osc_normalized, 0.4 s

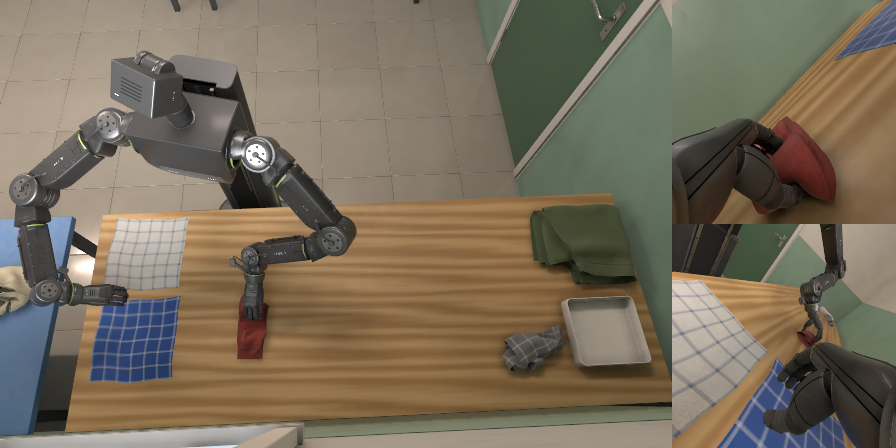R 485 -203 874, -5 13 -99, -34 93 14, 35, tips 12 16 105, 18 63 105, 3 63 105, -11 64 102, -23 65 92. L 425 209 799, 27 3 -96, -96 -11 -27, 41, tips 13 -17 104, 17 -69 106, 3 -71 105, -11 -70 102, -23 -71 92. Base. Camera 646 539 2217, -37 -8 -92, -20 98 0

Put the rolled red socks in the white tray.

[0.000, 0.000, 0.000, 0.000, 0.000, 0.000, 0.14, 0.000, 0.000, 0.000, 0.000, 0.000, 0.000, 0.000, 0.000, 0.000, 0.000, 0.000, 0.000, 0.000, 0.000, 0.000, 0.028, 0.002, 0.002, 0.006, -0.077, -0.001, 0.33, 0.000, -0.018, -0.006, 0.000, 0.035, -0.003, 0.000, 0.036, 0.002, 0.000, 0.049, 0.000, 0.000, 0.047, 0.000, 0.000, 0.000, 0.000]
